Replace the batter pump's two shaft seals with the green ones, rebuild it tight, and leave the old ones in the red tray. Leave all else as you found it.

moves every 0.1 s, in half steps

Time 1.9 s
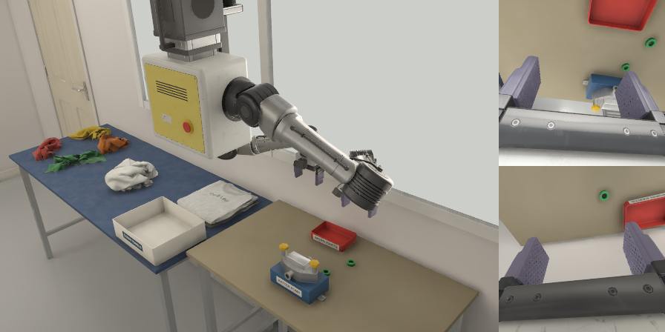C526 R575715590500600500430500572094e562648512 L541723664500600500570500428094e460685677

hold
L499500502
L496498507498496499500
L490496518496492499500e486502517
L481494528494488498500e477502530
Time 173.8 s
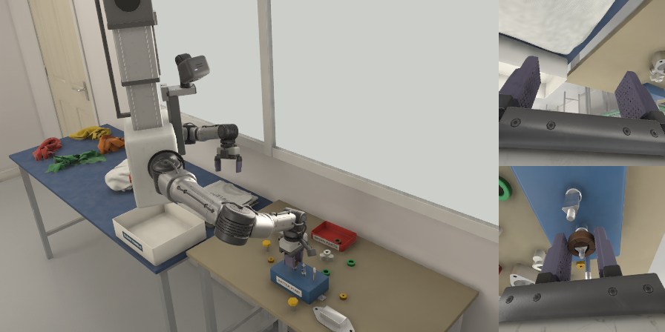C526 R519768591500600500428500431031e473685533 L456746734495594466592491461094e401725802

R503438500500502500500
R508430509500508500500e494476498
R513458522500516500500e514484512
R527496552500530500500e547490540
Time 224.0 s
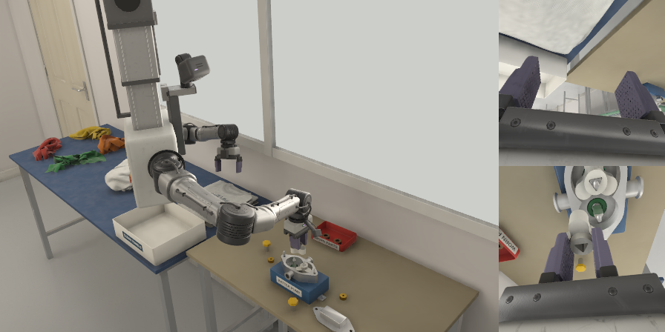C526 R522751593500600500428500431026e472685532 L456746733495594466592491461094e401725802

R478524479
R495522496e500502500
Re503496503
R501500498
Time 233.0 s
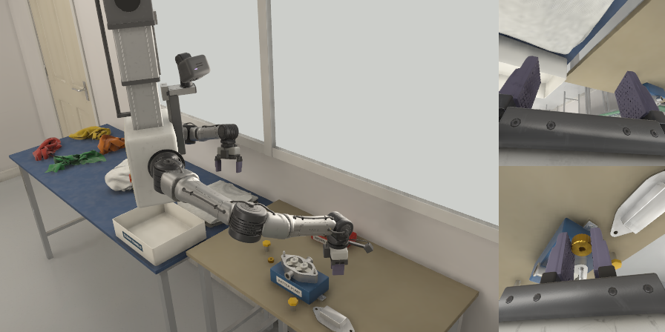C526 R555762570501600499499499400023e481688540 L456746733495594466592491461094e400725802

R391466551502436501500
R388484552502434501500
R400500546502440501500
R436518532499462502500
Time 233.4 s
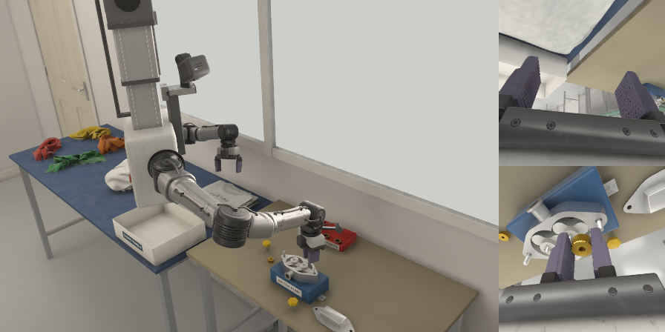C526 R531756580501600500545500411023e471686531 L456746733495594466592491461094e401725802

R471530515499482502500
R492524504
hold
R500502500
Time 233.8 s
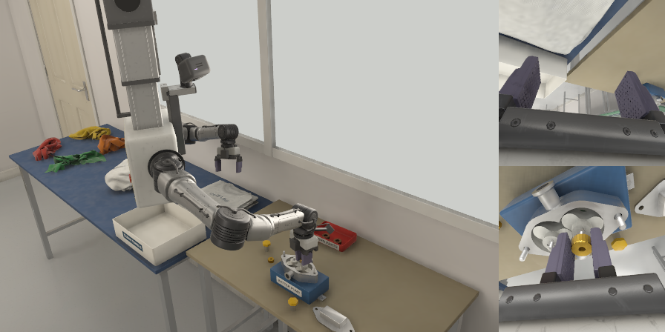C526 R527760582500600499552500415023e470687530 L456746733495594466592491461094e401725802

hold
hold
hold
R500502500
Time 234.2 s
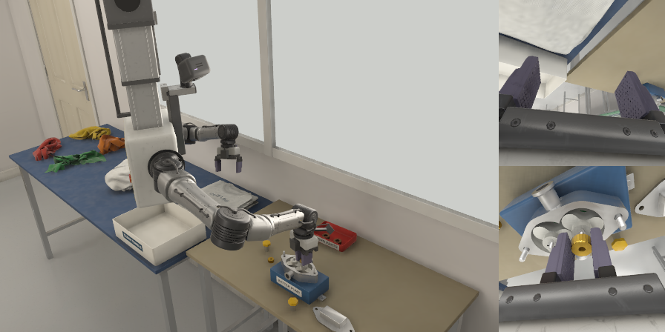C526 R527760582500600499552500415023e470687531 L456746733495594466592491461094e401725802

R500506500
R500510500
R500510500
R500510500
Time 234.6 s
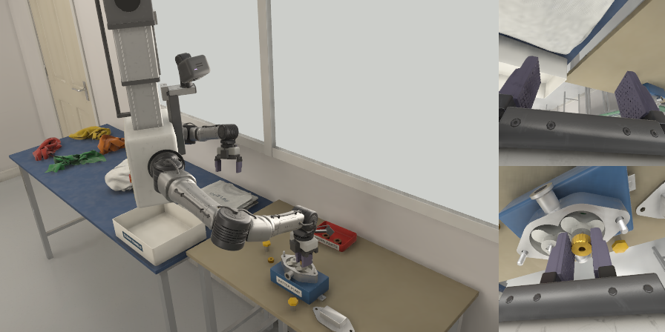C526 R528762582500600499552500415023e471688531 L456746733495594466592491461094e401725802

R500510500
R500512500
R500510500
R500500500
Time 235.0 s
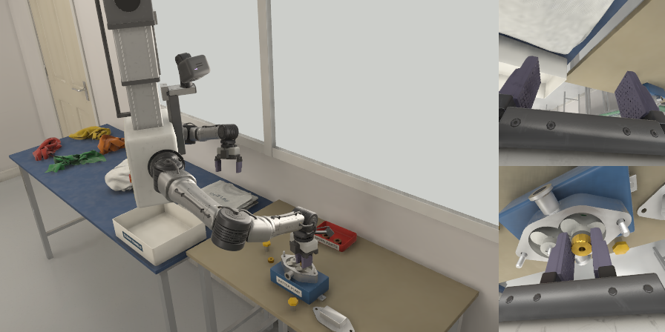C526 R527763582500600500552500415023e471688531 L456746733495594466592491461094e401725802

hold
hold
hold
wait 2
R500500500501550498500
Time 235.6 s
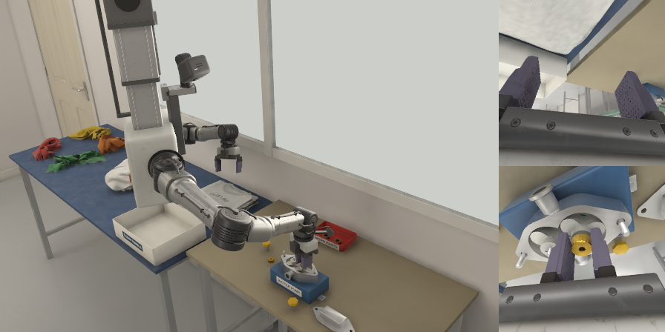C526 R527763582500600500550500413023e471688531 L456746733495594466592491461094e401725802

R501502498501598498500
R501502498500622500500
R500502500500624500500
R500502500500626500500e500500500
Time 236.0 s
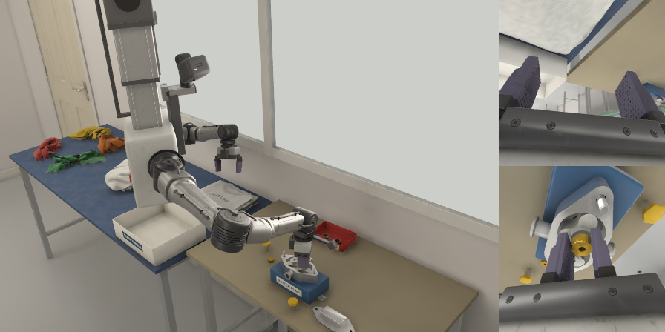C526 R527763582500600500467500405023e470689531 L456746733495594466592491461094e401725802

R500502500500626500500
R500502500500626500500
R498502499500626500500e498500499
R500502500500626500500
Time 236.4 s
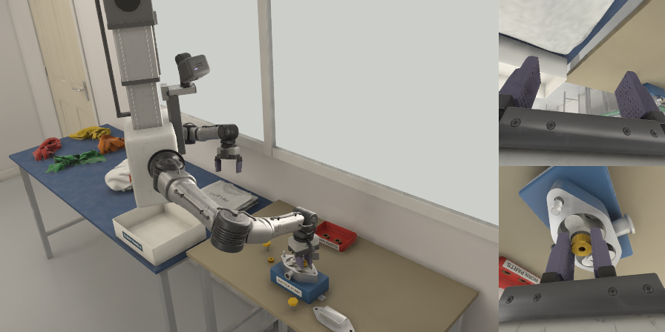C526 R527763582500600500410500456023e470689531 L456746733495594466592491461094e400725802

R500502500500624500500
R500502500501624498500
R500502500500626500500e498500499
R500502500500626500500
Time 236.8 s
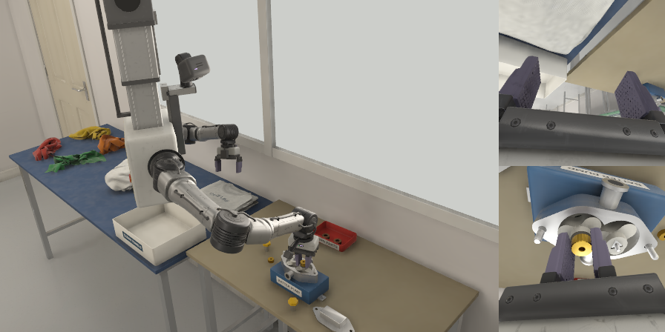C526 R527763582500600500414500551023e470690531 L456746733495594466592491461094e400725802

R500502500500626500500
R500502500500626500500
R500502500500626500500e498500499
R500502500500624500500
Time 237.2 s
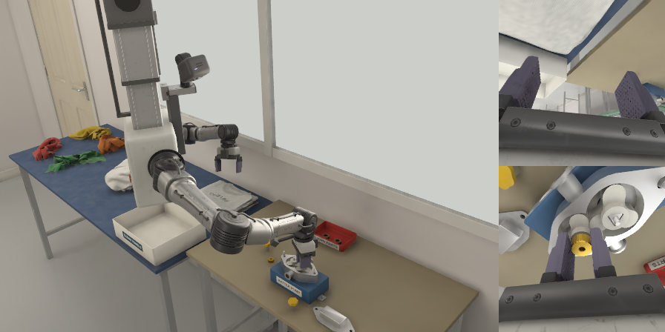C526 R527763582500600500486500599023e470690530 L456746733495594466592491461094e400725802

R500502500500624500500
R500502500500626500500
R500502500500626500500e502500501
R500502500500626500500
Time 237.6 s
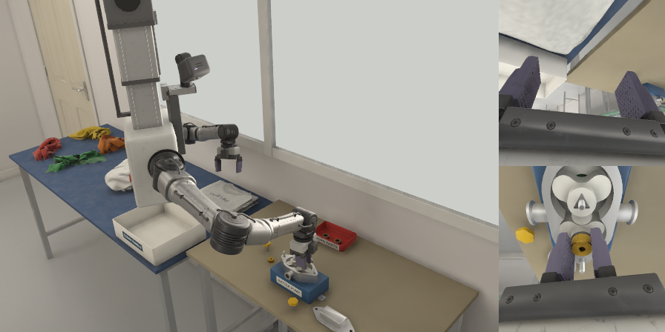C526 R527763582500600500567500574023e470691530 L456746733495594466592491461094e400725802

R500502500500626500500
R500502500500626500500
R500502500500624500500e502500501
R501502498500624500500
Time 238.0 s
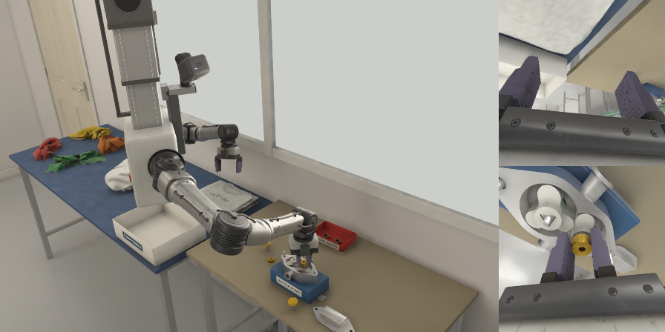C526 R527763582500600500600500495023e470691530 L456746733495594466592491461094e400725802

R501502498500618500510
R501502498500578500506
hold
hold
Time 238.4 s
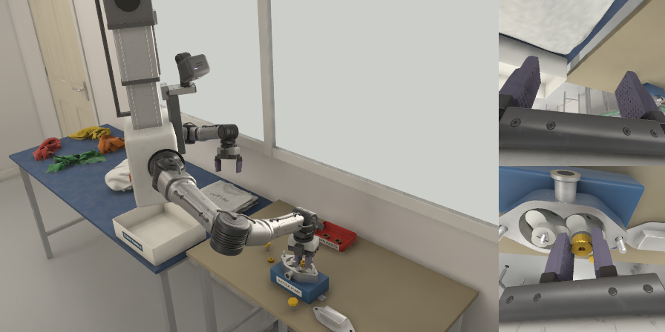C526 R527763582500600500587500451029e470692531 L456746733495594466592491461094e400725802

hold
hold
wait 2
R500500500500452500500
R500500500500402500500e504492501
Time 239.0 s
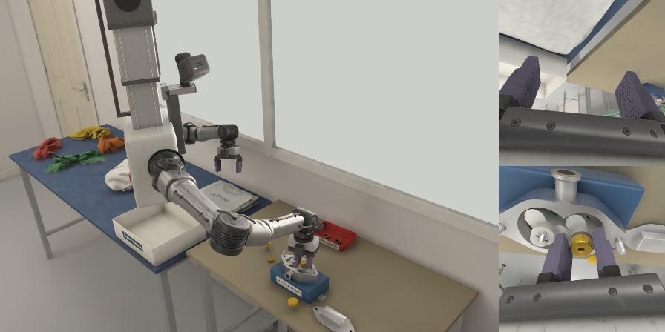C526 R528763582500600500592500462029e470692531 L456746733495594466592491461094e400725802

R500500500500376500500
R500498500500374500500
R498498499500374500500
R497500500500374500500
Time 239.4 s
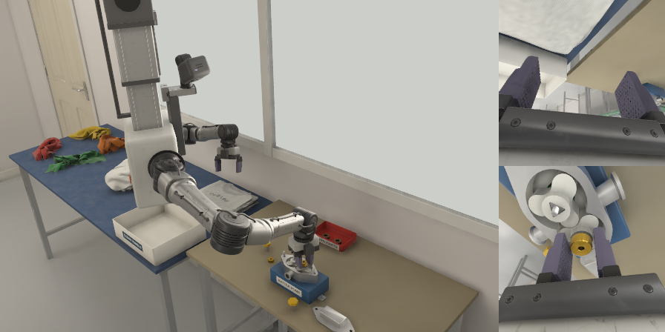C526 R528763582500600500588500547029e470691530 L456746733495594466592491461094e401725802

R500500500500374500500e502496501
R500500500500374500500
R502500501500374500500
R500502500500376500500
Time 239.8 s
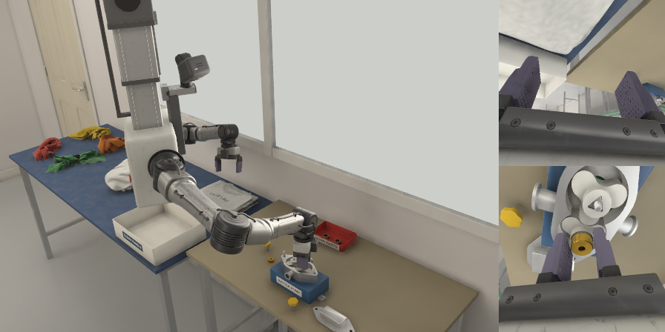C526 R527763582500600500519500598029e470691530 L456746733495594466592491461094e401725802

R500500500500376500500e502496501
R500500500500374500500
R500498500500374500500
R500500500500374500500
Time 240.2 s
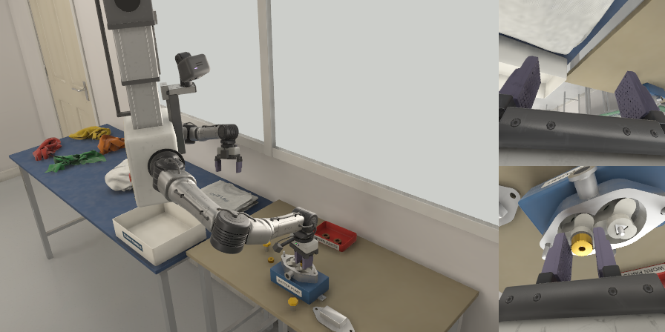C526 R527763582500600500436500577029e470690531 L456746733495594466592491461094e400724802

R500500500500374500500e503492500
R500500500498374499500
R500498500498374499500
R498498499500374500500
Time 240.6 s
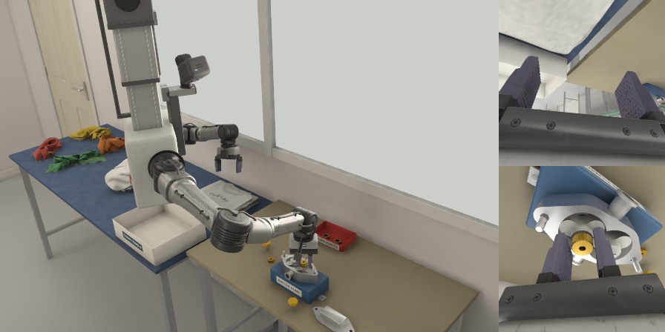C526 R527763582500600500400500498029e470689531 L456746733495594466592491461094e401725802

R500502500500374500500
R500500500500376500500e502496501
R500500500500376500500
R500500500500382500483
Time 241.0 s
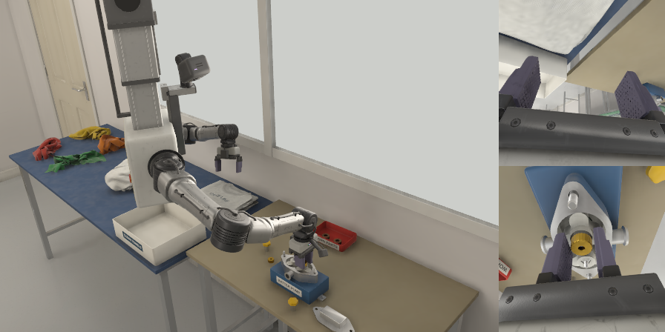C526 R527763582500600500438500422029e470689531 L456746733495594466592491461094e401725802

R500500500500424500500
R500500500500470500500
R500500500500494500500
hold
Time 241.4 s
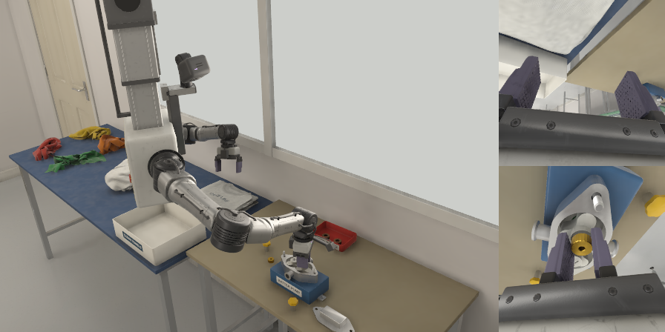C526 R527763582500600500468500405024e470689531 L456746733495594466592491461094e401725802

hold
hold
hold
R500500500500546500500
R500500500500592500500e502498501
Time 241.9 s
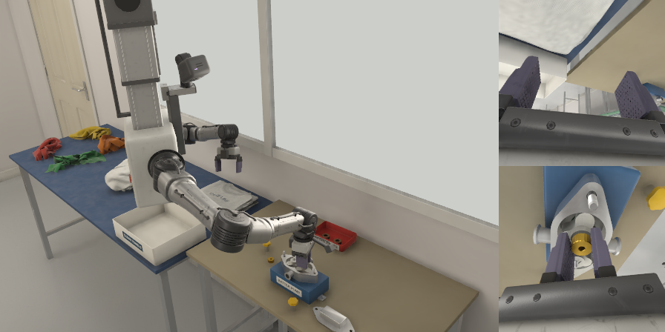C526 R527763582500600500450500414024e470689531 L456746733495594466592491461094e401725802

R500500500500614500500
R500500500500614500500
R500500500500616500500
R500500500500616500500e498500499
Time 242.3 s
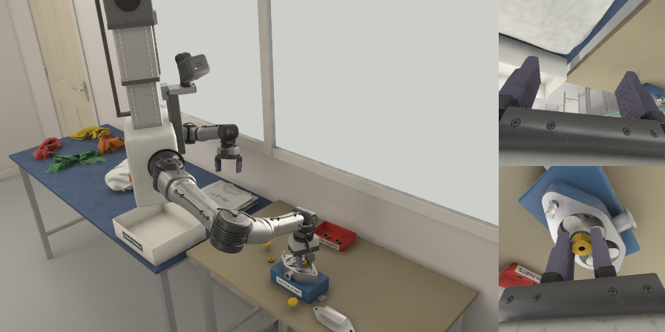C526 R527763582500600500403500477024e470690531 L456746733495594466592491461094e400725802

R500500500500614500500
R500500500500614500500
R500500500500616500500
R500500500500616500500e498500499
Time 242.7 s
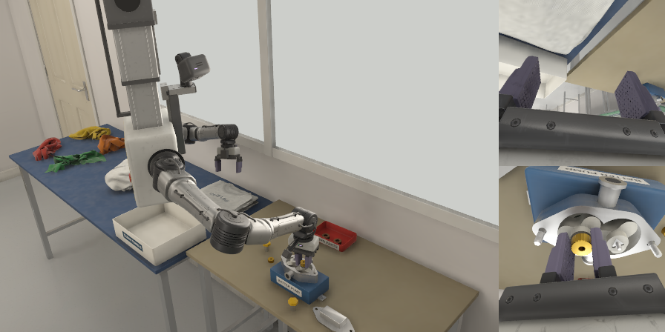C526 R527763582500600500417500555024e470690531 L456746733495594466592491461094e400725802

R500500500500616500500
R500500500500616500500
R500500500500614500500e498500499
R500500500500614500500
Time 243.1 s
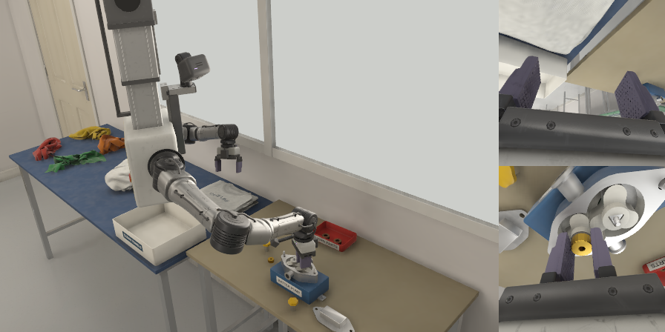C526 R527763582500600500483500599024e470690531 L456746733495594466592491461094e400725802

R500500500500616500500
R500500500500616500500e498500499
R500500500500616500500
R500500500500616500500
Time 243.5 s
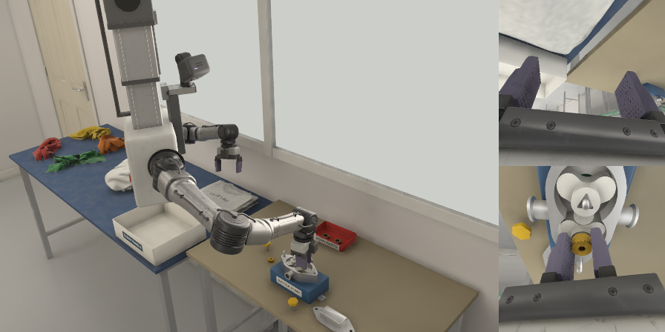C526 R527763582500600500552500585024e470691531 L456746733495594466592491461094e400724802

R500500500500614500500e498500499
R500500500500614500500
R500500500500616500500
R500500500500616500500
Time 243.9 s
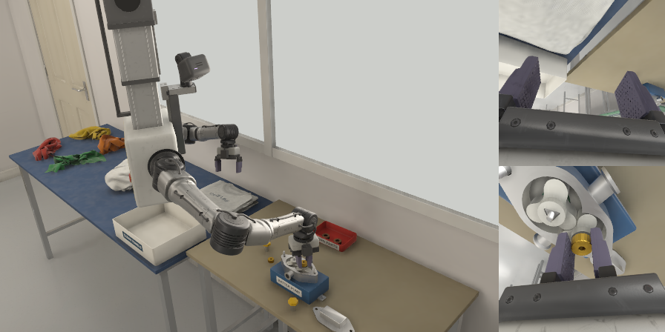C526 R527763582500600500599500510024e470691531 L456746733495594466592491461094e400725802

R500500500500614500500e498500499
R500500500500608500510
R500500500500570500506
R500500500500528500500
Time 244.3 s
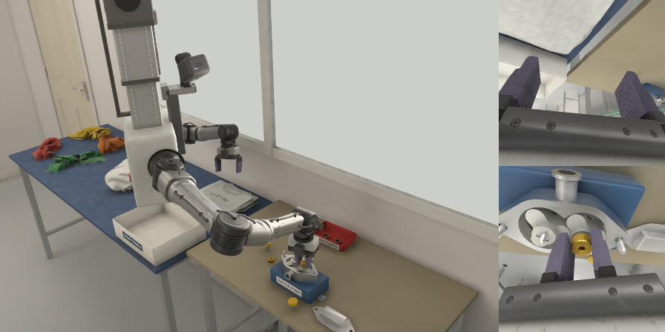C526 R527763582500600500587500452024e470692530 L456746733495594466592491461094e400725802

hold
hold
R500500500500500500500
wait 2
R500500500500450500500
R500500500500400500500e503492500
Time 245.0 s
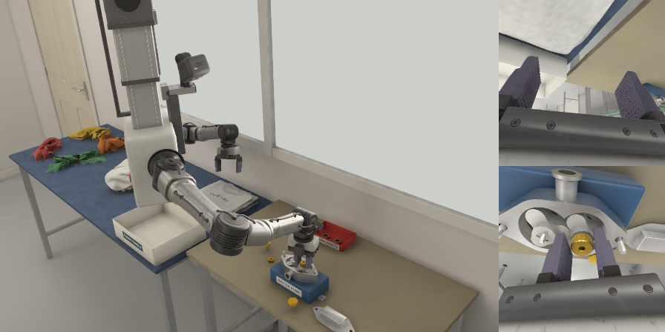C526 R527763582500600500588500453030e470692530 L456746733495594466592491461094e400725802

R500500500500376500500
R501498498500376500500
R498500499500376500500
R500502500500374500500
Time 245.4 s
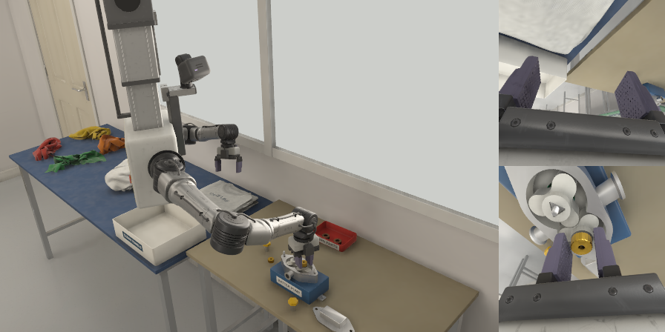C526 R527763582500600500589500546030e470691530 L456746733495594466592491461094e401725802

R500500500500374500500e502496501
R502498501500374500500
R500500500500374500500
R500502500500374500500
